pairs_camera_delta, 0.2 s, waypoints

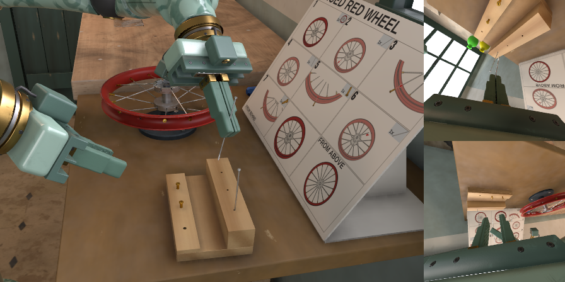R -122 23 490, 57 32 76, -64 -40 65, 22. L 22 -19 561, 28 92 -27, 82 -8 56, 0. Base. Camera 406, 3 -86 -50

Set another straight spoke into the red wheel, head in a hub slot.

R: position x=+0 y=+0 z=+0 | L: position x=-8 y=-16 z=+7 rotation rx=-0.9 ry=-13.2 rz=+6.8 grip=-1 | base forward=+0 left=+0 turn_left=+0.0
